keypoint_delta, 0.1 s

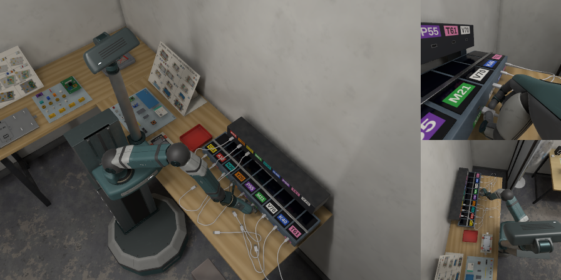R 167 1671 740, 46 79 40, 66 0 -75, 1, tips 18 35 107, 18 58 109, 7 44 63. Base. Camera 1703, -2 82 57, 100 3 0

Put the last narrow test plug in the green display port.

R502500501503500497497500504t503519488i504482486m500500500 B500500500
